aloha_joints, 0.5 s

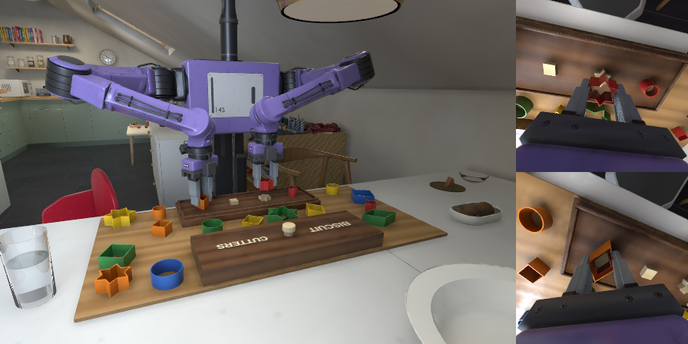R joints 99 57 60 134 54 84 -157, 344 -178 57, -1 0 -100, -51 86 0, 36. L joints 103 22 66 119 69 80 -108, 348 18 86, 0 0 -100, 1 100 0, 43. Torso joints 706. Base. Camera 1150 -332 366, -89 36 -27, 37 93 1
[1.801, 0.376, 1.148, 2.084, 1.201, 1.393, -1.888, 0.46, 1.728, 0.999, 1.044, 2.334, 0.936, 1.465, -2.747, 0.38, 0.706, 0.000, 0.000, 0.000]

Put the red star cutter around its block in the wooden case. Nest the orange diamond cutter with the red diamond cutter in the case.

[1.803, 0.377, 1.149, 2.085, 1.203, 1.395, -1.890, 0.43, 1.745, 1.015, 1.056, 2.349, 0.951, 1.476, -2.759, 0.49, 0.705, 0.000, 0.000, 0.000]
